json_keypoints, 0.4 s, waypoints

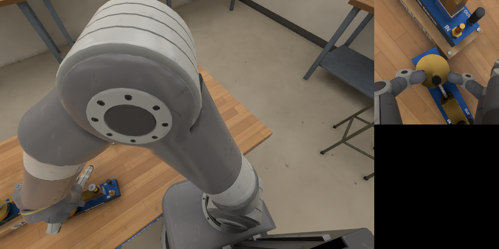R 221 494 53, 19 33 -93, 92 -39 6, 40, tips 0 -33 158, 30 117 164, 0 31 161, -30 124 158. Base. Camera 7 137 720, 51 -15 -85, -28 -96 0
{"arm": {"points": [198.2, 455.2, 164.2, 193.7, 505.8, 51.4, 249.1, 482.6, 54.9], "thumb": [0.0, -32.8, 157.8], "index": [30.3, 117.0, 163.7], "middle": [0.0, 30.6, 160.7], "ring": [-30.3, 123.9, 157.6]}, "base": [0.0, 0.0, 0.000]}

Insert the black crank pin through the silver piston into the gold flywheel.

{"arm": {"points": [196.9, 454.8, 172.6, 191.0, 506.2, 59.6, 250.6, 481.6, 63.8], "thumb": [0.0, -39.8, 160.4], "index": [30.3, 124.6, 156.6], "middle": [0.0, 30.2, 160.0], "ring": [-30.3, 123.9, 157.5]}, "base": [-0.2, 0.0, -0.001]}
